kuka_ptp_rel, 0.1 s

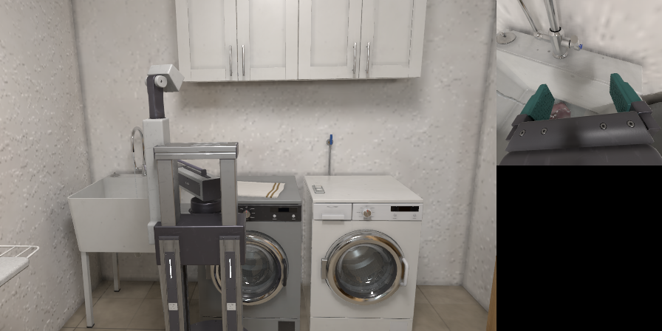R joints -34 167 167 -34 -30 -155, 818 458 955, 88 26 -41, 36 -91 21, 93. Torso joints 561. Base. Camera -1511 -242 1461, 98 3 -21, 3 -100 -2

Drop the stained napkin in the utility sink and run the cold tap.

END
